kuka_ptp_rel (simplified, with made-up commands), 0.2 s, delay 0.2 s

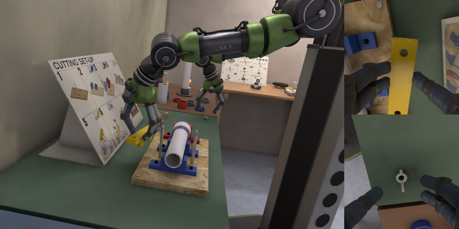R joints 18 -19 93 -2 -111 5, 239 -288 833, 2 -10 -99, 93 -37 5, 49, tips 0 -34 146, 12 33 147, -12 33 147. L joints -13 18 58 18 -45 147, 591 85 870, -6 5 -100, 81 -59 -8, 24, tips 0 20 145, 12 -20 147, -12 -20 146. Torso joints 816. Base. Camera 675 716 1135, -25 -92 -31, -97 22 11

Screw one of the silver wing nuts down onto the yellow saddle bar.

R: GRIP(49.1)
L: PTP_REL {A1 0.73, A2 -0.43, A3 3.92, A4 3.01, A5 -7.25, A6 -7.50}
L: GRIP(9.2)
